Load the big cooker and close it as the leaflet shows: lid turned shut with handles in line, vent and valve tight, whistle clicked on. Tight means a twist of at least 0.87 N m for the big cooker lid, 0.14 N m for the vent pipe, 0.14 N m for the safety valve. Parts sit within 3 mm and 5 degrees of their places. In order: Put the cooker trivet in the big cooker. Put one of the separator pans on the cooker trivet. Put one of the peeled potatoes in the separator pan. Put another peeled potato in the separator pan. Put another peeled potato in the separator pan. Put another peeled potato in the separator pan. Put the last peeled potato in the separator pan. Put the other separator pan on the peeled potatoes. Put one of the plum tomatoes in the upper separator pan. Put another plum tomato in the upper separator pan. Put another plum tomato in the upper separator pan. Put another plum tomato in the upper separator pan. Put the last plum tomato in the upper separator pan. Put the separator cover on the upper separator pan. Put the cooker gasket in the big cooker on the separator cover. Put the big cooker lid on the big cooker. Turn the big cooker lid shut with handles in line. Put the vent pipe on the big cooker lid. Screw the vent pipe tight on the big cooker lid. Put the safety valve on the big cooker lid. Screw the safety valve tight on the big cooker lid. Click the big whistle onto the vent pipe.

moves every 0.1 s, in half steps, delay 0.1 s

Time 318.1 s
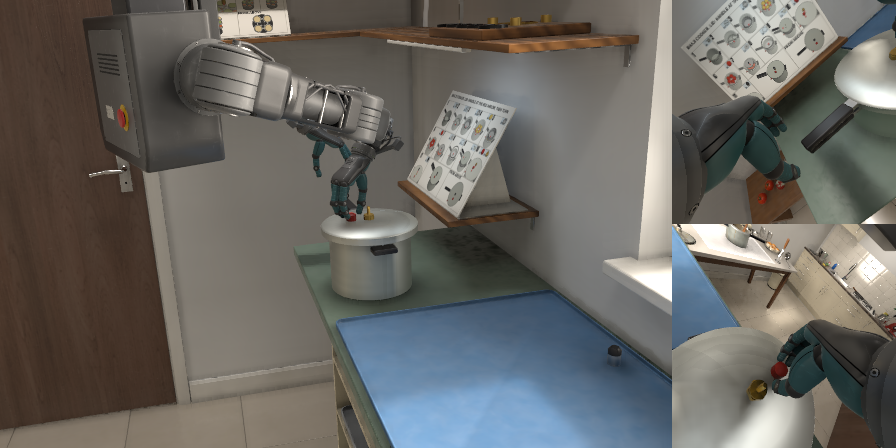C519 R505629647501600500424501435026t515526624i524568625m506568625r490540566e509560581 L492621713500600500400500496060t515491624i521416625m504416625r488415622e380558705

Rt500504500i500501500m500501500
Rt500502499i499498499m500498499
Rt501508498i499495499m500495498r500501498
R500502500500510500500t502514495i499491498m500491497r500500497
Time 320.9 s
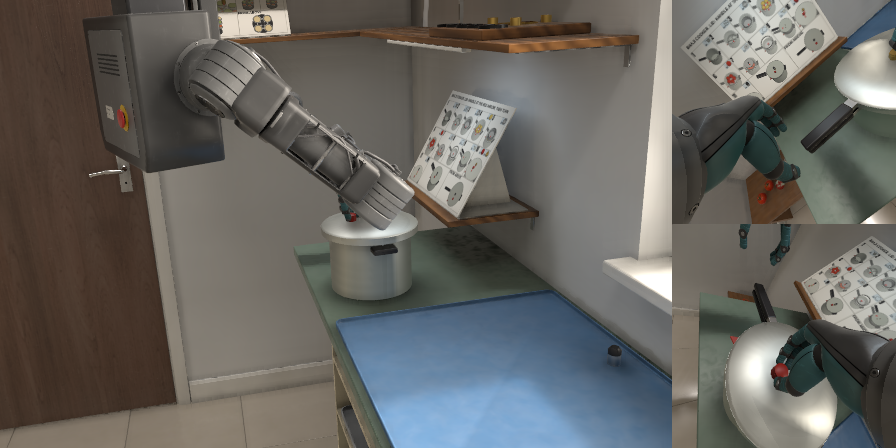C519 R505629646500600500545500589020t514528624i524563625m507563625r490543556e517588536 L492621713500600500400500496060t515491624i521416625m504416625r488415622e380558705

R502498503500418500500t500497500i500504500m500504500
R504498500501404502500i500502500
R503496501501408502500
R501496502503412501500i500501500m500502500r500499504
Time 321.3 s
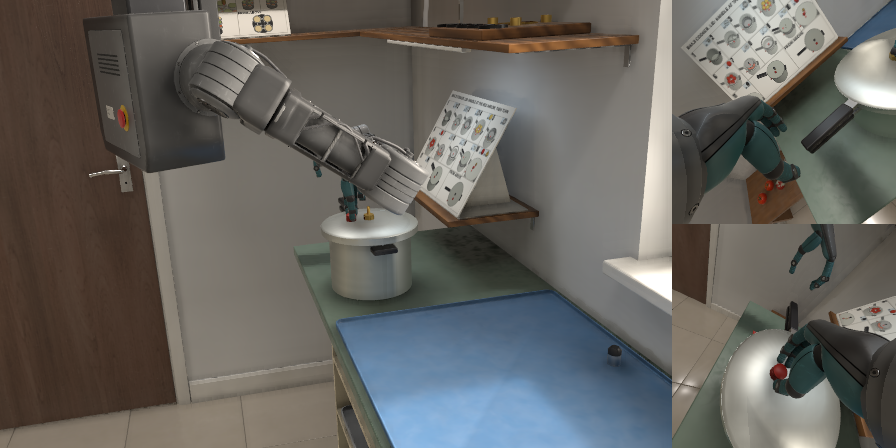C519 R505629646501600500492500600026t513525624i523566625m507567625r490543556e523582533 L492621713500600500400500496060t515491624i521416625m504416625r488415622e380558705

R501498502501414502500t501499500i500502500m500503500r500499505e519458533
R501498502501412502500i500503500r500499505
R502498503500406500500i500502501r500499505
R498500501500402500500r500499505
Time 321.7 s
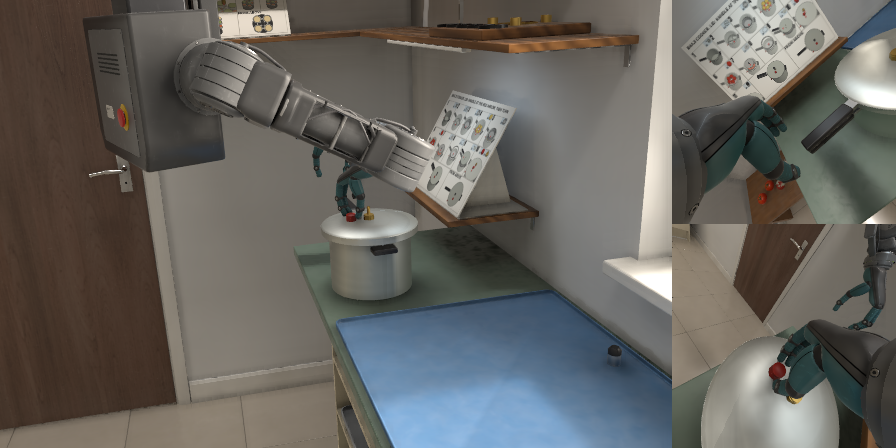C519 R505629646501600500426501568030t514524624i523569625m507569625r490541562e527573543 L493621713500600500400500496060t515491624i521416625m504416625r488415622e380558705

R499498503501398502500t501499500r500499504e481474591
R499498503500394500500
R501498502500394500500m500500501
R498500501497394499500
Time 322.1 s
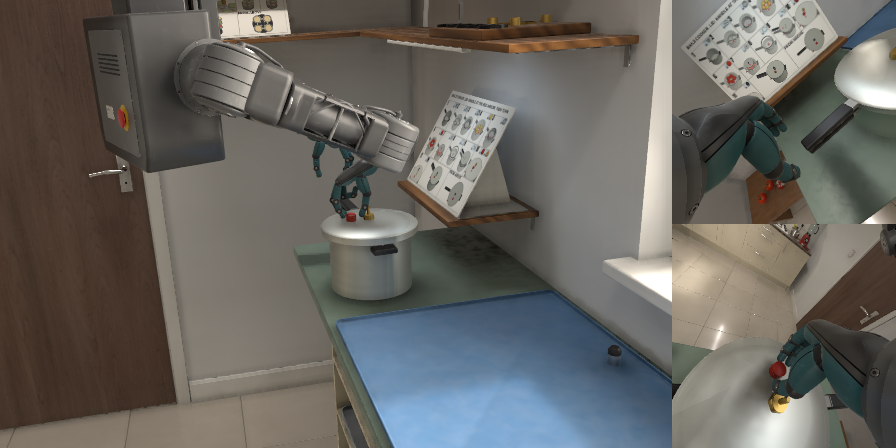C519 R505629647500600501400500497031t515524624i523569626m507570625r490540566e520568563 L492620713500600500400500496060t515491624i521416625m504416625r488415622e380558705

R500500500499394498500e441460602
R501498502499402498500
R503498501499438498500
hold
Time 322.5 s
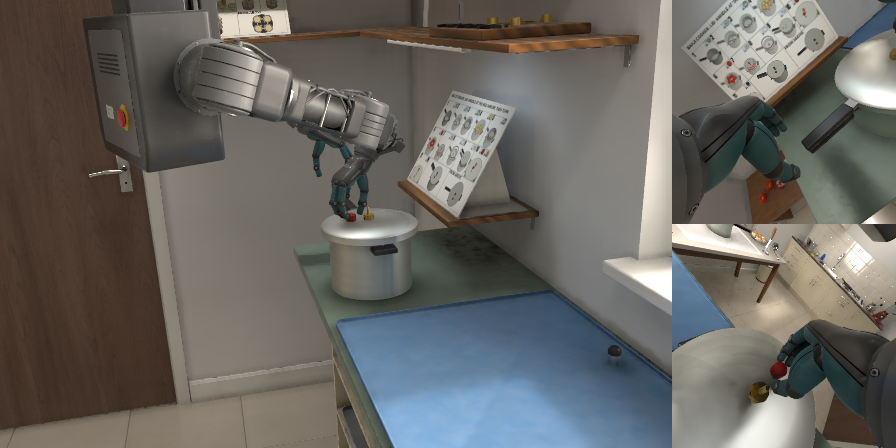C519 R505629647499600501421500439031t515524624i523569626m507570626r490540566e511562578 L492620713500600500400500496060t515491624i521416625m504416625r488415622e380558705

R502500496498496497500
R500500500
Rt500504501i500495500m500494500
R500504500
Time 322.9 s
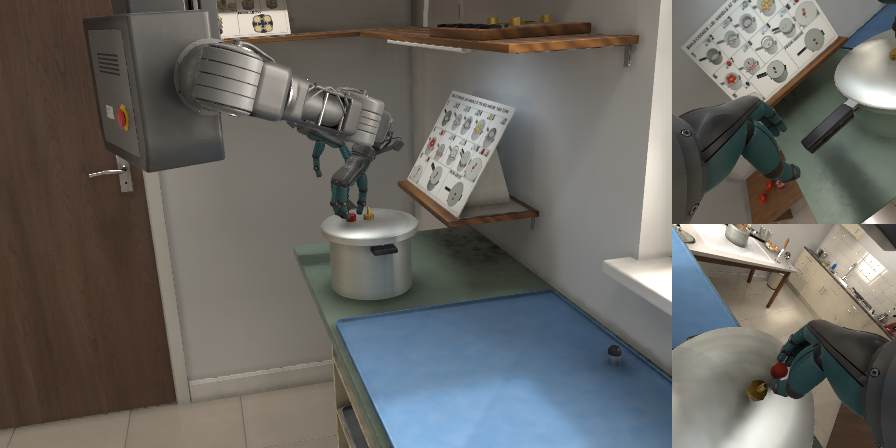C519 R505629647501600500423501436030t515524624i523569626m507569626r490540566e509561581 L492621713500600500400500496060t515491624i521416625m504416625r488415622e380558705

R502508499t500505500i500497500m500494500
Rm500498499
Rt500505498i500496499m500496498
Rt500511497i499492498m499493497r500500497
R503502501500508500500t501517495i499489497m499490496
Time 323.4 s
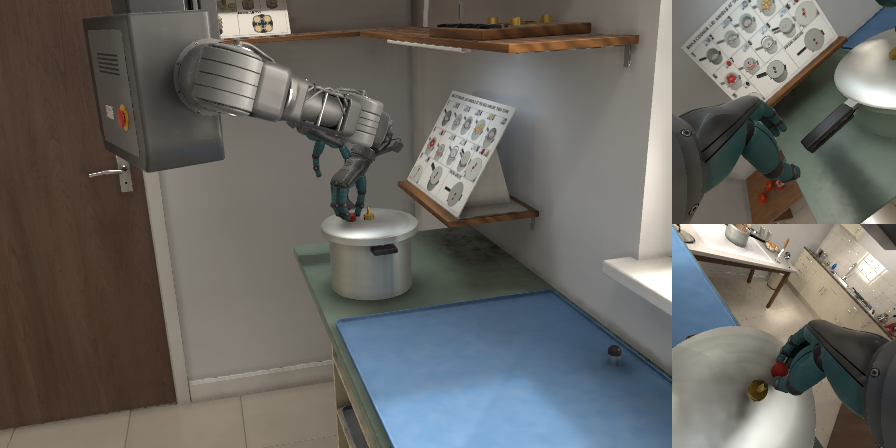C519 R505630647501600500423501436020t516531624i524566626m507565625r490540566e509562581 L492621713500600500400500496060t515491624i521416625m504416625r488415622e380558705

R503502501502544499500t501516495r500500497
R503502501502582499500t502516495i498489497m500490496r500500497e556522432
R503502501500602500500
R503502501500608500500r500500497
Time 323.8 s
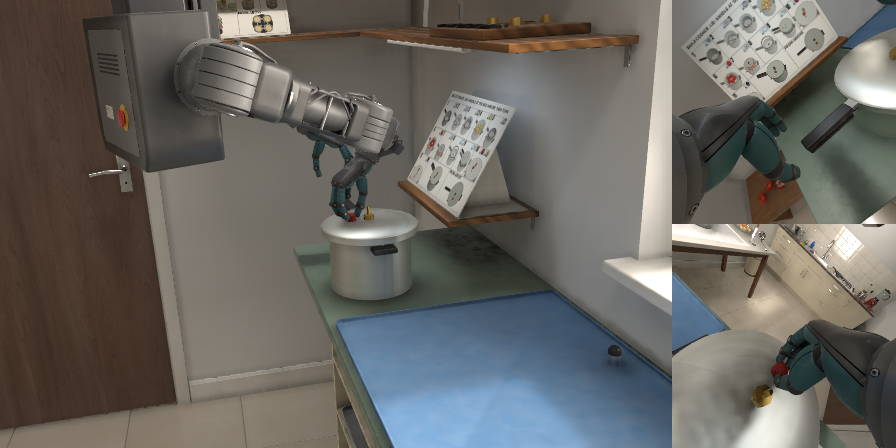C519 R505630647501600501408501462017t515533623i525565626m506564625r490541562e514564574 L492621713500600500400500496060t515491624i521416625m504416625r488415622e380558705

R501502502501608502500r500500497e550532394
R501502502503606501500
R501502502503604501500m500492497r500501498
R501502502503600501500
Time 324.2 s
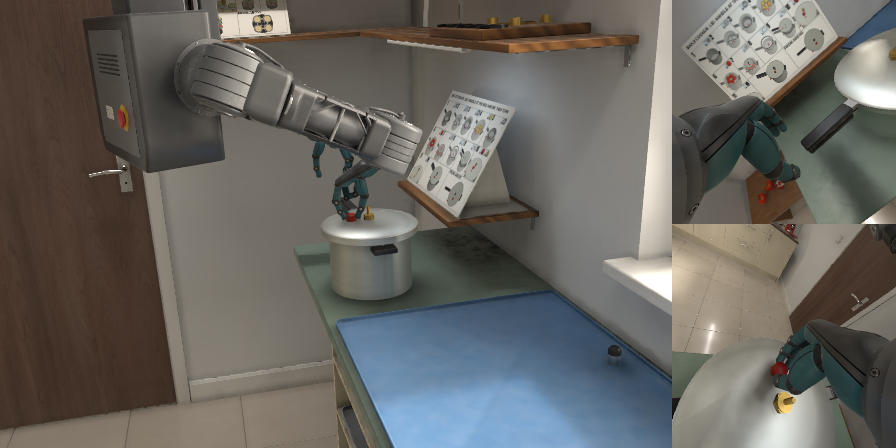C519 R505630646502600500412502547017t517532624i524565625m506563625r490541558e526571547 L492621713500600500400500496060t515491624i521416625m504416625r488415622e380558705

R499502503501596502500e511516430
R498502504503594501500t500517494r500501499e487546441
R498502504502594499500e462574453
R499502503502594499500
